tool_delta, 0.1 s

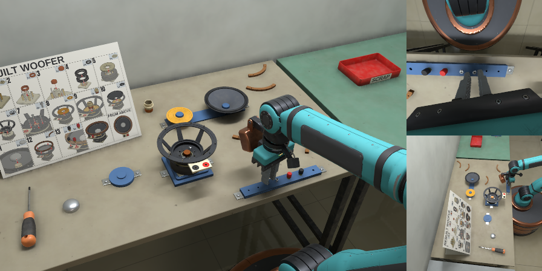R 207 860 807, 0 100 0, -79 0 -61, 17. Camera 901, 2 66 75, 100 -3 0

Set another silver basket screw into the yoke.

R501500509500500500500
